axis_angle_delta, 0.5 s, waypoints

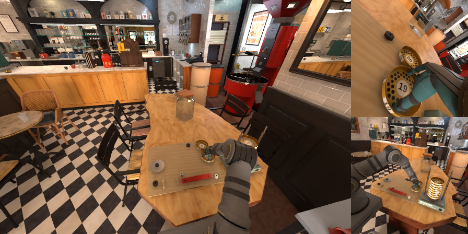R 563 -223 30, 0 0 -100, 97 -25 0, 51, tips 11 -4 105, 18 82 106, 5 37 62. Base. Camera 27 140 788, 81 -17 -56, -20 -98 0

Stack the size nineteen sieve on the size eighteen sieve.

position: 0.0 0.0 0.0; rotation: -0.48 -0.87 0.13 0.1; gripper: 8.1; thumb: -0.9 -2.3 -1.1; index: 0.0 1.6 -0.6; middle: 0.0 0.0 0.0
base: 0.0 0.0 0.0
